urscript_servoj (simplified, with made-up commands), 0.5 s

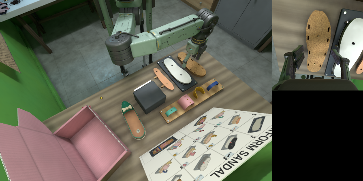R joints 23 103 -84 125 104 -88 79, 519 255 835, 0 0 -100, 40 -92 0, 85. Torso joints 582. Base. Camera 945 -100 1441, -48 2 -88, 24 96 -11
servoj([0.4010, 1.8017, -1.4577, 2.1777, 1.8202, -1.5295, 1.3730])
rq_move(75)
set_torso([0.582])
set_base([0.000, 0.000, 0.0000])

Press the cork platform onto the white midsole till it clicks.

servoj([0.3988, 1.7923, -1.4739, 2.1823, 1.8034, -1.5217, 1.3765])
rq_move(139)
set_base([0.000, 0.000, -0.0001])
